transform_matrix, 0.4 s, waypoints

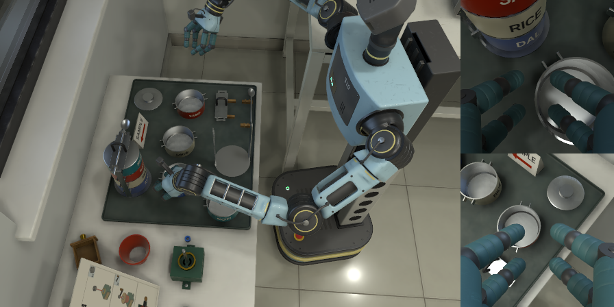R 515 -289 236, 50 27 -82, 47 -88 0, 22, tips 19 -19 131, 19 20 131, -19 20 131, -19 -20 131. L 655 115 88, 39 -42 -82, -74 -67 0, 22, tips 19 19 131, 19 -19 131, -19 -19 131, -19 19 131. Base. Camera 548 710 1260, -8 -50 -87, -99 15 0
right matrix: 0.722 0.474 0.505 0.515 0.390 -0.881 0.270 -0.289 0.572 0.002 -0.820 0.236; gripper: 0.022; thumb: 0.019 -0.019 0.131; index: 0.019 0.020 0.131; middle: -0.019 0.020 0.131; ring: -0.019 -0.020 0.131
left matrix: 0.551 -0.738 0.389 0.655 -0.604 -0.675 -0.424 0.115 0.576 -0.001 -0.818 0.088; gripper: 0.022; thumb: 0.019 0.019 0.131; index: 0.019 -0.019 0.131; middle: -0.019 -0.019 0.131; ring: -0.019 0.019 0.131
base: 0.000 0.000 0.000

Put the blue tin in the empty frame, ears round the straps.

right matrix: 0.720 0.475 0.505 0.515 0.386 -0.880 0.276 -0.289 0.576 -0.004 -0.817 0.236; index: 0.019 0.019 0.131; middle: -0.019 0.019 0.131; ring: -0.019 -0.019 0.131
left matrix: 0.551 -0.738 0.389 0.655 -0.604 -0.675 -0.424 0.114 0.576 -0.001 -0.818 0.041; gripper: 0.012; thumb: 0.019 0.014 0.129; index: 0.019 -0.009 0.128; middle: -0.019 -0.009 0.128; ring: -0.019 0.010 0.128
